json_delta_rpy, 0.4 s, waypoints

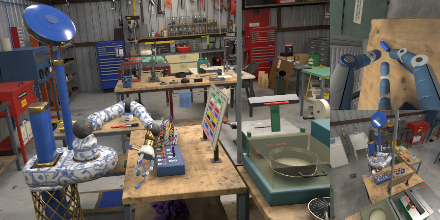R 374 -234 955, -34 -68 -65, 28 59 -76, 18, tips 0 -17 147, 15 9 147, -15 9 147. Base. Camera 471 -1662 1685, 3 96 -27, 100 -6 -7

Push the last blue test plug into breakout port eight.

{"arm": {"position": {"x": -2.0, "y": -3.3, "z": -10.8}, "rotation": {"roll": 0.1, "pitch": -0.8, "yaw": -0.2}, "thumb": {"thumb_x": 0.0, "thumb_y": 0.2, "thumb_z": -0.4}, "index": {"index_x": 0.0, "index_y": 0.7, "index_z": -0.6}, "middle": {"middle_x": -0.1, "middle_y": 0.4, "middle_z": -0.1}}}
